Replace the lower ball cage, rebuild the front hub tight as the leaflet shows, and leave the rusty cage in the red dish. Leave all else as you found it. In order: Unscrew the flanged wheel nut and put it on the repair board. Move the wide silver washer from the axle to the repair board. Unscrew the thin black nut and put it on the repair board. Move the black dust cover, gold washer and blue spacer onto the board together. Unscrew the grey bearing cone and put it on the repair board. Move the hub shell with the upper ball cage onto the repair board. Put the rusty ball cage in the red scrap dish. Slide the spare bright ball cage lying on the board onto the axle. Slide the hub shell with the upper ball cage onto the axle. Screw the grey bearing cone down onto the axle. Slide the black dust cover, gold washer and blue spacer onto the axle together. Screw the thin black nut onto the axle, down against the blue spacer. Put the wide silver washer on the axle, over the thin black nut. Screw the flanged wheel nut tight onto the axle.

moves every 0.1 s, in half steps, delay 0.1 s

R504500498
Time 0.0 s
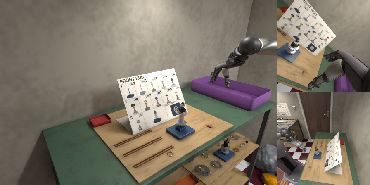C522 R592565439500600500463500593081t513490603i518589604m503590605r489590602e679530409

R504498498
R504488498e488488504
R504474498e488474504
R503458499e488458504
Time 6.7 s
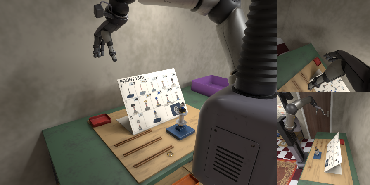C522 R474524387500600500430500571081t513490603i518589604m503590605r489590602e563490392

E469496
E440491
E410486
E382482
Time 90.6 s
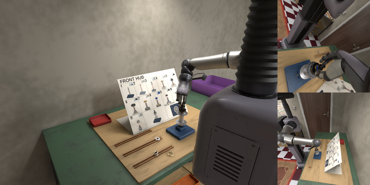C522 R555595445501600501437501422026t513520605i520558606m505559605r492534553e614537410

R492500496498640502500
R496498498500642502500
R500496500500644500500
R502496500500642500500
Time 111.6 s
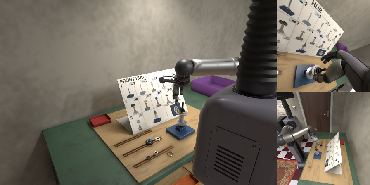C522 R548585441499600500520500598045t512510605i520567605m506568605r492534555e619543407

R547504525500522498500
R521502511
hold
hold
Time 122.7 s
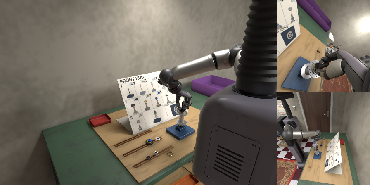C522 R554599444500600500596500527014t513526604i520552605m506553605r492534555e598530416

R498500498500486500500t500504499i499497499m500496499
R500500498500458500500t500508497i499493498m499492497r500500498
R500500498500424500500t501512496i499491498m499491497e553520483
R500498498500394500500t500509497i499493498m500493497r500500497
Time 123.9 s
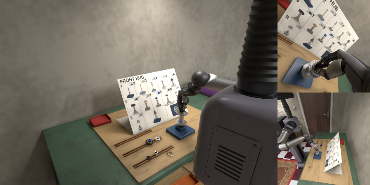C522 R554599444501600499454502589010t512528604i520550605m505551605r492534549e631566390

R498498500502360502500
R498498500502358502500r500501499e491488519
R496498500500358502500
R496498500500358502500
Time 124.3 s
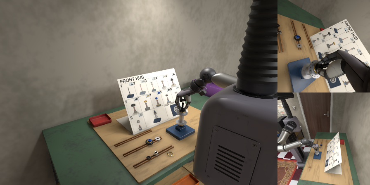C522 R554599444501600499404501527010t513528604i520549605m505551605r492535548e631565391

R496498498500358502500
R496498498500358502500
R498498498500358502500
R498498498500358502500
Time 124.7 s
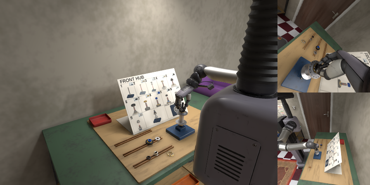C522 R554599444501600500415500448010t513527604i520549605m505550605r492535548e621548405

R498498498500360502500
R496498498500360502500
R496498498500358502500
R496498498500358500500
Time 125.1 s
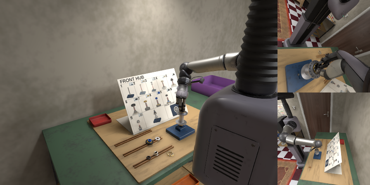C522 R554599445500600500480500402010t513527604i520549605m505550605r492535548e601532415

R496498498500358500500e419478521
R498498498500358500500
R498498498500382500500
R498498498500426500500
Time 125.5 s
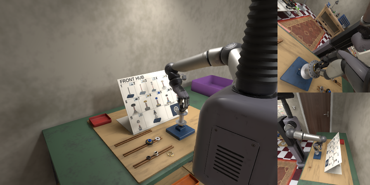C522 R554599445500600500556500417010t514527604i520550605m505550605r492535548e590528418

hold
hold
hold
hold
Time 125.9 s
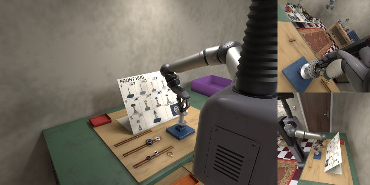C522 R554599445500600500567500426010t514527604i520550605m505550605r492535548e589528418

Rt499506498i499497499m500497499
R498498498502506500500t500499500i500499500m500499500
R498498498502544500500t500498500i500501500m500502500
R498498498500586500500t500497500i500503500m500503500
R498500498500618500500t500497500i500504500m500504500
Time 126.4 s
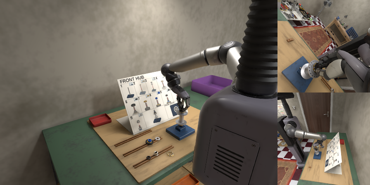C522 R554599444500600500551500414014t514525604i521552606m505552605r492535548e590528418

R500500498500632500500t499495500i500507500m500506500r500499502e567530488
R500498498500636500500t499497500i500506500m500505500r500499504
R500496498500638500500t499497500i499504500m500504500r500499505
R500496496500636500500r500499505
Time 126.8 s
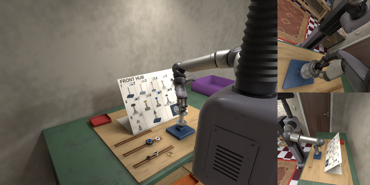C522 R554599445500600501476501403024t513521604i520559606m505558605r492534551e602533415

R500498496500636502500r500500504
R498500496500636502500r500500503
R496500496498636502500
R494498498498636502500
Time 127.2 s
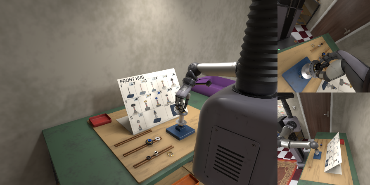C522 R554599444501600501414501449026t513520604i520559606m505558605r492534555e622550404

R494498498500638502500
R498498500500638500500
R500498500500638500500
R500496500500638502500e525530450
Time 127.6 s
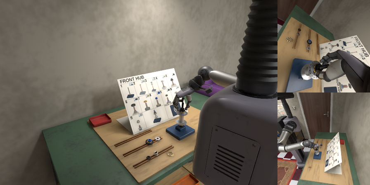C522 R554599444501600500403501526026t513520604i520559606m505558605r492534555e630566391

R500496500502638502500
R498496500502638502500
R496498500502638500500e486480531
R496498500502638500500
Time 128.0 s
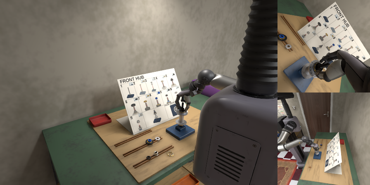C522 R554599444501600499451502587026t513520604i520559606m505558605r492534555e631567390

R496498502502638500500
R498496502504638500500
R500496502504638500500
R502496502504640498500e386338587
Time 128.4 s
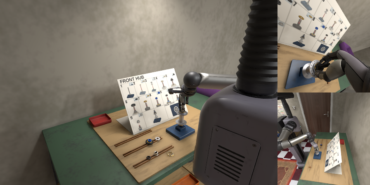C522 R554599444500600498528502596026t513520604i520559605m505558605r492534555e621548405

R502496502502640498500
R498496500502638498500
R496496498502630500500
R496496498502592500500
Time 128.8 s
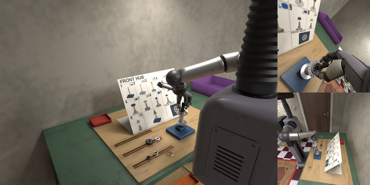C522 R554599445500600500588500547026t513520604i520559605m505558605r492534555e602530415

R496498496500550500500
hold
hold
hold
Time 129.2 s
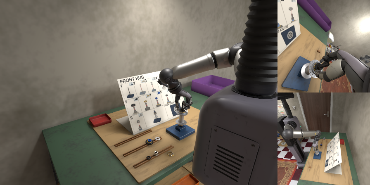C522 R554599444500600500596500526026t513520604i520559605m505558605r492534555e597529416

hold
Rt499504501i500494500m500495500
R500498498
Ri500494500
Rt500505500i500494500m500495500
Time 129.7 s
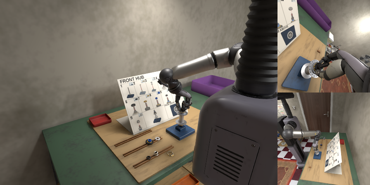C522 R554599444500600500596500527018t512523605i520554606m505554605r492534555e597529416

Rt500506500i500494500m500495500
Rt500506499i500499499m500495500
Rt500502499i500497499m500499500
R498500498500496500500t501507497i499494498m500498498r500500499
R498498498500472500500t501511497i499492498m500496498r500500497
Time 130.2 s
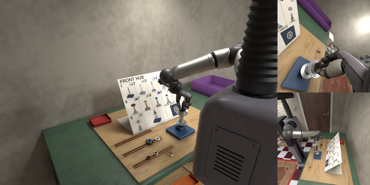C522 R554599444500600500596500527013t512526605i520552606m505551606r492534555e597529416

R498498498500442500500m500495498
R498498498500408500500m500496498e570526478
R498498498500382500500r500500498
R498498498502368500500t502510497i498492498r500500498
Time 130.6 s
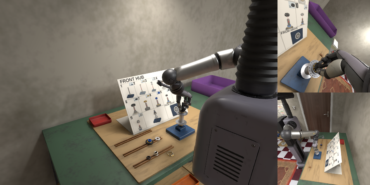C522 R554599444500600499581501559011t512527605i520551606m505550605r492534553e607532413

R498500496502360500500t502512496i498492497m500496498r500500498
R494500496500358502500t502514495i498491497m500495498r500500498e612688403
R496500496502358500500r500500498
R496500498502360500500r500500498
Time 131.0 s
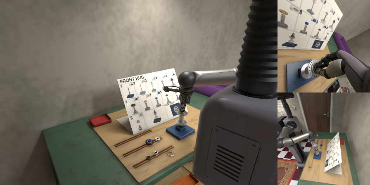C522 R554599444499600498513502599011t512528604i520552606m505551605r492534550e626559399

R498500498504360498500m499493497r500501498
R498500498502360500500
R498500498502358500500e512512475
R498500498500358502500
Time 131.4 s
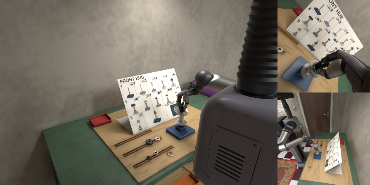C522 R554599444501600500437501578010t511528604i520551606m505551605r492535548e631569388

R496500498500358502500t504513496r500501499e486478533
R496500498498358502500
R496500496498358502500
R496498496498358500500m500496498
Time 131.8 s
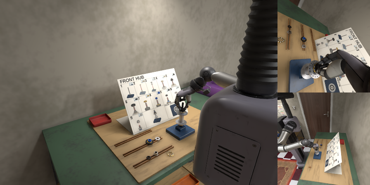C522 R554599444501600501400501507010t512527604i519550606m504549604r492536547e628563395

R498498496498358500500
R500498496498360498500
R500498498498360500500
R498498498498360500500t503516495
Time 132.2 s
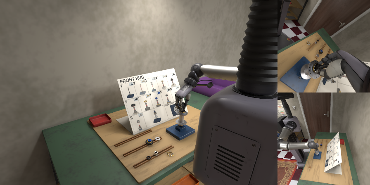C522 R554599444500600501427501431011t512526605i519550605m504549604r492536547e615539410

R498498498498360500500
R498498496498358500500
R498498496498358500500
R498498496498358500500
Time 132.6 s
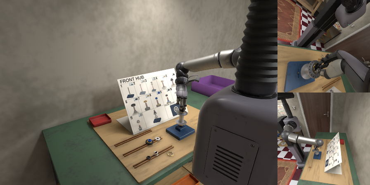C522 R554599445500600501501501400010t513527605i520550606m504549604r492536547e595529417

R498498496500366500500e449482509
R498498496500406500500
R498498496500450500500
Rt500515495m501498500
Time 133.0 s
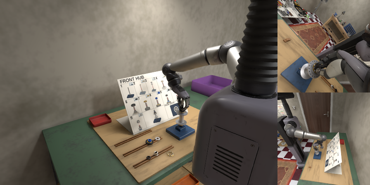C522 R554599444500600500564500423010t514527605i520551606m504549604r492536547e589527418

hold
hold
Rt500511496i499493498m500498499
R500498498500506500500t500504499i500498499m500499499
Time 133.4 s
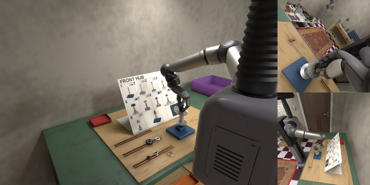C522 R554599444500600500567500426010t513527605i520551606m505549605r492536547e589527418

R500498498500542500500t500499500i500501500m500501500
R500498498500586500500t500498500i500502500m500502500
R500500498502618500500t500497500i499503500m500503500
R500500498500632500500t501496500i500504500m499504500
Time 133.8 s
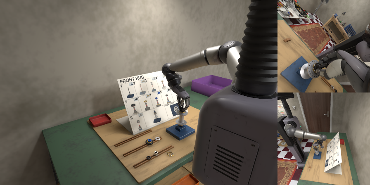C522 R554599444500600500543500410015t513524605i520553606m505551605r492536547e592528418

R500498498500636500500t500494500i500506500m500506500r500499504
R500496498500636500500t500496500m500506501r500498505e598536470
R500498496500636500500t499498500r500498506
R502498496500636500500m500502500r500499505
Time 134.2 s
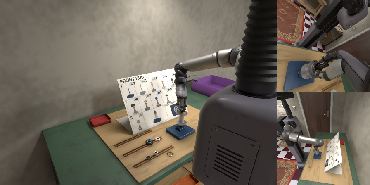C522 R554599445500600501466501406026t513519605i520558606m505557605r492534551e607533413

R498500496498636502500t500501500
R494500496498636502500t500501500r500500502e599668418
R490500495498638502500
R496498500500640502500
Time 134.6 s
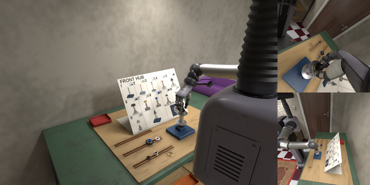C522 R554599444500600500410501457026t513520605i520559606m505558605r492534555e625557401

R500496500500640500500e541590418
R502496500500638500500
R500496500500638500500e521538449
R498498500502638502500
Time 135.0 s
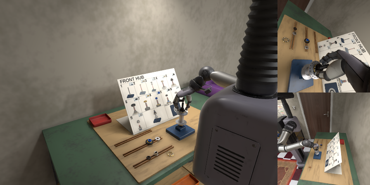C522 R554599444501600499407501536026t513520605i520559606m505558605r492534555e631569389

R498498500502638502500
R496498500502638502500e488480529
R496498500502636500500
R496496502502636500500
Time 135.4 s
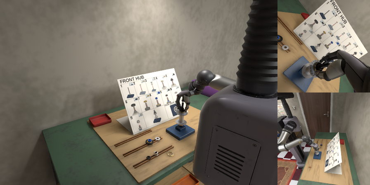C522 R554599444501600498460502592026t513520605i520559606m505559605r492534555e629567392

R498496502502636500500
R502496502504636500500
R504496502504636498500
R502496502504636498500
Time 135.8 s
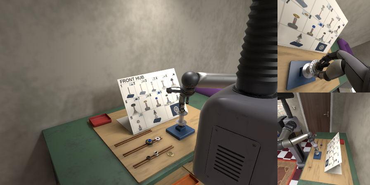C522 R554599444499600499536502593026t513520605i520559606m505559605r492534555e617541408

R498496500502638498500e375402550
R494496498502632500500
R494496498500596500500
R496498498500554500500
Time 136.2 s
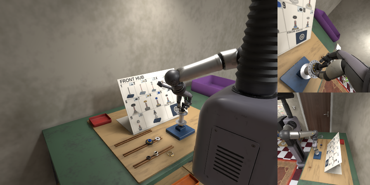C522 R554599444500600500591500541026t513520605i520559606m505559605r492534555e598527415

hold
R500498496
hold
hold
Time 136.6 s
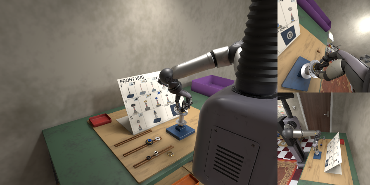C522 R554599444500600500596500526026t513520605i520559606m505559605r492534555e597527416

hold
hold
R500498498
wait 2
R500500498t500506499i500493499m500496500
hold
Rt500505500i500493500m500496501
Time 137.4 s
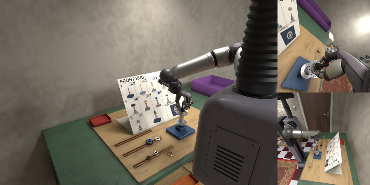C522 R554599444500600500596500527019t513524604i520554605m505556605r492534555e597527416

Rt500503500i500495500m500495500
Rt500503500i500499500m500495500
Rt500500499i500498499m500499499
R498498498t500505499i499497499m500497499
R498498498500494500500t501509497i499494498m500495497r500500498
